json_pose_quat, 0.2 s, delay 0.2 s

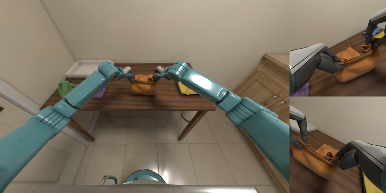R 637 -62 957, 16 34 -92, 98 0 17, 0, tips 14 46 122, 21 55 125, 4 57 124. L 635 72 956, 16 -34 -93, -98 0 -17, 0, tips 15 -37 125, 22 -51 126, 3 -48 126. Base. Head 0 49. Camera 149 0 1354, 66 0 -75, 0 -100 0
{"right": {"position": [0.637, -0.062, 0.957], "rotation": [0.062, -0.682, -0.706, -0.184], "gripper": 0.000, "thumb": [0.014, 0.046, 0.122], "index": [0.021, 0.055, 0.125], "middle": [0.004, 0.057, 0.124]}, "left": {"position": [0.635, 0.072, 0.956], "rotation": [0.061, 0.685, -0.703, 0.183], "gripper": 0.000, "thumb": [0.015, -0.037, 0.125], "index": [0.022, -0.051, 0.126], "middle": [0.003, -0.048, 0.126]}, "base": [0.000, 0.000, 0.000], "head": [-0.001, 0.849]}

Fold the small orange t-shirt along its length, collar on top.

{"right": {"position": [0.674, -0.062, 0.969], "rotation": [0.120, -0.694, -0.699, -0.128], "thumb": [0.020, 0.074, 0.106], "index": [0.019, 0.032, 0.113], "middle": [0.005, 0.046, 0.119]}, "left": {"position": [0.674, 0.072, 0.968], "rotation": [0.119, 0.697, -0.696, 0.126], "thumb": [0.020, -0.078, 0.103], "index": [0.018, -0.022, 0.110], "middle": [0.006, -0.035, 0.117]}, "head": [0.001, 0.850]}
